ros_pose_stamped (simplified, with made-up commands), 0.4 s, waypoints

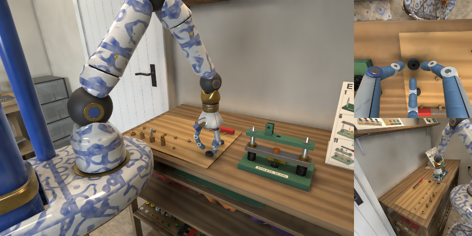R 441 -86 50, 1 1 -100, 32 95 1, 40, tips 0 -29 146, 24 14 146, -24 13 146. Base. Camera -104 -559 464, 59 72 -38, 76 -65 -6
pose: {position: {x: 0.4410, y: -0.0862, z: 0.0505}, orientation: {x: 0.164, y: 0.986, z: 0.004, w: 0.003}}
gripper: {position: 0.0400}
thumb: {thumb_x: 0.0000, thumb_y: -0.0292, thumb_z: 0.1464}
index: {index_x: 0.0239, index_y: 0.0136, index_z: 0.1462}
middle: {middle_x: -0.0238, middle_y: 0.0134, middle_z: 0.1461}
base: {forward: 0.0000, left: 0.0000, turn_left: 0.000}

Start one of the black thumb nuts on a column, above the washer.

pose: {position: {x: 0.4374, y: -0.0849, z: 0.0366}, orientation: {x: 0.164, y: 0.986, z: 0.002, w: -0.002}}
gripper: {position: 0.0431}
thumb: {thumb_x: 0.0000, thumb_y: -0.0295, thumb_z: 0.1467}
index: {index_x: 0.0260, index_y: 0.0146, index_z: 0.1468}
middle: {middle_x: -0.0259, middle_y: 0.0144, middle_z: 0.1467}
